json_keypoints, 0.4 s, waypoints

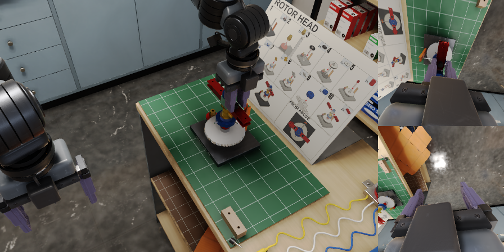R 313 -168 1127, 0 0 -100, 0 -100 0, 94. L 182 265 1037, 0 0 -100, -2 -100 0, 23. Base. Camera 644 -109 1619, -58 31 -75, 48 88 0
{"right": {"points": [312.9, -168.2, 1247.0, 312.9, -111.3, 1126.9, 312.9, -225.3, 1127.0]}, "left": {"points": [182.5, 264.6, 1157.2, 181.6, 243.4, 1037.2, 182.3, 286.7, 1037.3]}, "base": [0.0, 0.0, 0.000]}

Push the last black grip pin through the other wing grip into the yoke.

{"right": {"points": [313.1, -168.1, 1247.0, 313.1, -111.1, 1127.0, 313.1, -225.1, 1127.0]}, "left": {"points": [243.3, 231.5, 1166.0, 234.5, 200.6, 1046.1, 251.0, 261.8, 1045.9]}, "base": [0.5, -0.3, 0.000]}
